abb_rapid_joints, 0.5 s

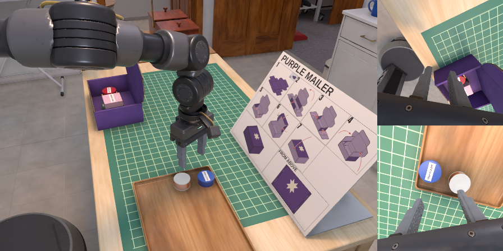R joints 98 43 -124 69 -65 16 11, 583 -472 76, -1 1 -100, -96 -27 0, 61. L joints 100 34 -102 101 -70 12 19, 535 194 162, 0 -22 -98, 65 -74 17, 29. Torso joints 775. Base. Camera 259 -1010 624, 41 70 -58, 86 -50 0
T_ROB_R: MoveAbsJ [98.4,43.3,-124.4,69.1,-65.1,16.0,11.5], vmax, fine, tool0;
T_ROB_R: g_MoveTo 61.0;
T_ROB_L: MoveAbsJ [99.8,34.2,-102.3,100.9,-69.9,11.8,18.8], vmax, fine, tool0;
T_ROB_L: g_MoveTo 28.9;
Set_torso [774.8];
Set_base [0.0,0.0,0.0];

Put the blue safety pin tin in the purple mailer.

T_ROB_R: MoveAbsJ [95.6,40.7,-125.1,55.3,-65.5,21.0,-2.0], vmax, fine, tool0;
T_ROB_L: MoveAbsJ [100.0,34.2,-102.3,100.9,-70.0,12.0,18.8], vmax, fine, tool0;
Set_torso [772.9];
Set_base [0.1,0.0,0.0];
